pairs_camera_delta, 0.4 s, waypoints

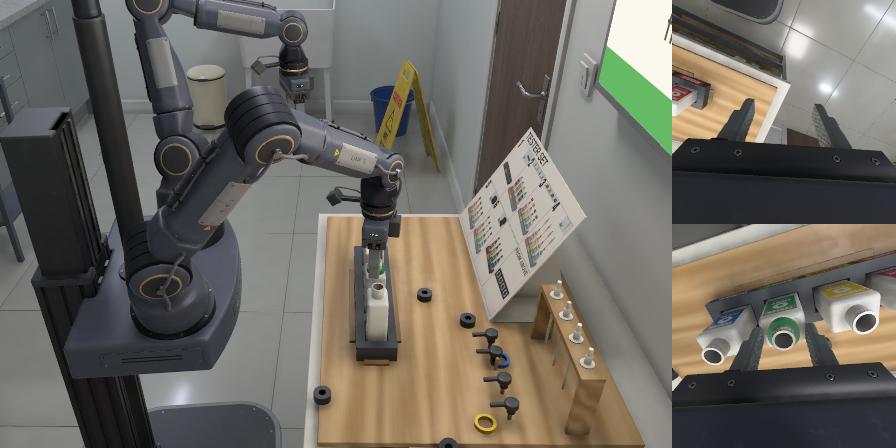R 81 81 1284, 0 85 53, 17 -52 83, 49. L -99 -254 1548, 0 85 53, -31 -51 80, 67. Base. Camera 907, 0 -85 -53

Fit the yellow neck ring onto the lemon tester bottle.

R: position x=+17 y=-11 z=-42 rotation rx=+0.2 ry=-2.4 rz=-1.5 | L: position x=+0 y=+0 z=+0 | base forward=+0 left=+0 turn_left=+0.0
